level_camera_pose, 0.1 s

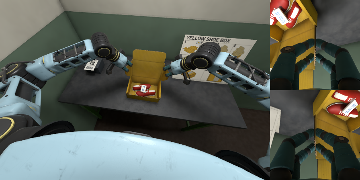R 192 403 355, -23 87 44, -92 -5 -38, 0, tips 18 -6 131, 19 6 131, -19 8 130, -19 -5 131. L -48 404 395, 36 87 35, -75 5 65, 0, tips 18 7 130, 19 -6 130, -19 -6 130, -19 6 130. Base. Camera 585, 0 87 50, 100 0 0
R548601339477587544408495462000t500500500i500500500m500500500r500500500 L488601349536587535425505565000t500500500i500500500m500500500r500500500 B500500500

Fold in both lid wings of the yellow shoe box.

R545601338491587548401497486000t500521488i500469479m500472481r500530480 L491601347525587543411503545000t500482489i500527482m500528481r500473482
